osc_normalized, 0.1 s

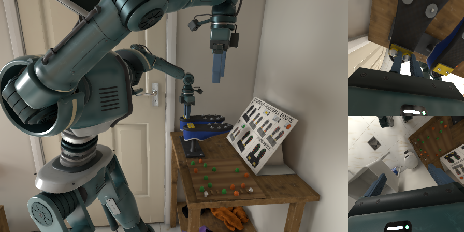R 413 52 487, 0 0 -100, 0 100 0, 110. L 203 608 169, 1 0 -100, 56 -83 0, 21. Base. Camera 475 -613 583, -26 91 -32, 96 28 2

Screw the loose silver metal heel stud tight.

[0.000, 0.000, 0.000, 0.000, 0.000, 0.000, -1.00, -0.001, 0.000, 0.028, 0.000, 0.000, 0.000, 0.62, 0.000, 0.000, 0.000]
